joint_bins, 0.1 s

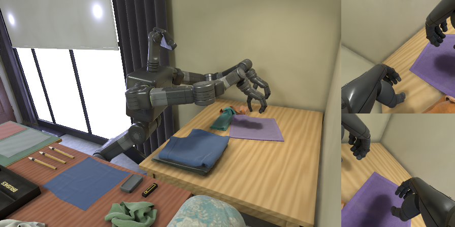R joints 106 -2 -91 70 -121 78 -107, 613 108 886, 2 0 -100, 100 4 2, 32, tips 15 23 124, 21 70 125, 4 70 125, -12 71 121, -28 73 109. L joints 72 45 -38 89 58 -81 13, 633 294 887, 3 -1 -100, -97 25 -3, 32, tips 15 -24 124, 21 -70 125, 4 -70 126, -12 -71 122, -27 -73 109. Torso joints 171. Base. Camera 613 -1163 1413, -34 85 -40, 94 34 -7

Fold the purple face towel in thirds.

128 128 128 129 128 128 128 84 128 128 128 128 128 128 128 128 128 128 128 128 128 128 128 128 128 128 129 128 128 128 85 128 128 128 128 128 128 128 128 128 128 128 128 128 128 128 128 134 129 129
